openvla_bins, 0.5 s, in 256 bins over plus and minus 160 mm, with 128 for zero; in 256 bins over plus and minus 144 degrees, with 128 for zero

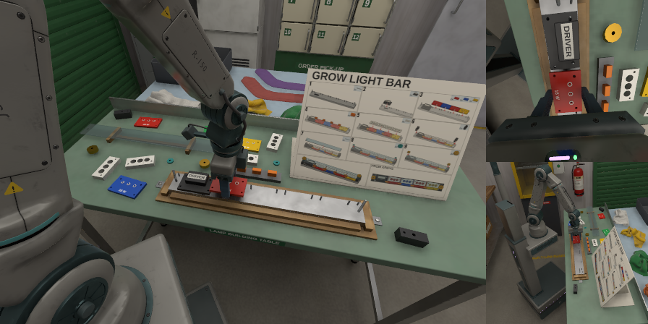R -36 54 586, -1 70 71, 20 -70 69, 55. Base. Camera 509, 1 -71 -71

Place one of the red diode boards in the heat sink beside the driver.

128 135 135 128 128 128 102 128 128 128
